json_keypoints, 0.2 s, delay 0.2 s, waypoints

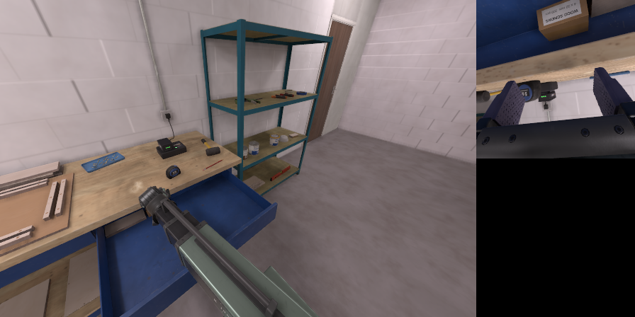R 696 54 932, 74 -14 -66, 19 98 0, 94. Base. Camera 24 112 1486, 65 -55 -52, -65 -76 0
{"arm": {"points": [606.8, 71.5, 1010.5, 684.7, -1.6, 931.6, 706.6, 110.1, 931.9]}, "base": [0.0, 0.0, 0.000]}

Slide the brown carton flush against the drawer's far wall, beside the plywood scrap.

{"arm": {"points": [608.1, 71.3, 1032.4, 684.9, -1.6, 952.3, 706.8, 110.1, 952.5]}, "base": [0.0, 0.1, 0.001]}
